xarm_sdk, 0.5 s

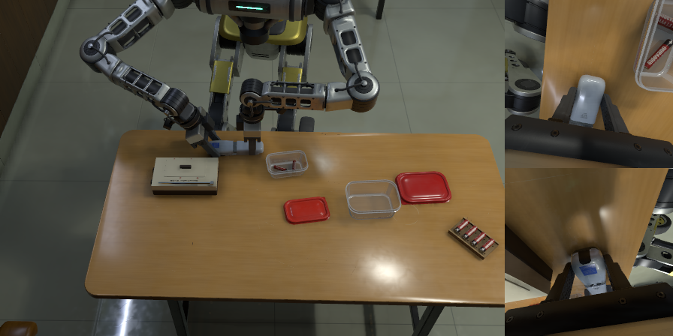R 360 -65 537, -7 47 -88, -99 -15 0, 48. L 343 42 544, 0 -1 -100, 99 16 0, 40. Base. Camera 1411 231 1755, -63 -11 -77, -16 99 -1
right.set_servo_cartesian([359.5, -65.5, 536.8, -179.7, 28.5, -81.0])
right.set_gripper_position(373)
left.set_servo_cartesian([342.9, 41.9, 544.2, -180.0, 0.4, 99.3])
left.set_gripper_position(313)
base.move(0.0, 0.0, 0.0)

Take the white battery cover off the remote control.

right.set_servo_cartesian([360.1, -68.1, 536.3, -179.7, 28.1, -81.1])
right.set_gripper_position(296)
left.set_servo_cartesian([343.9, 36.3, 543.4, -180.0, 0.0, 99.5])
left.set_gripper_position(276)
base.move(-0.2, 0.0, 0.0)
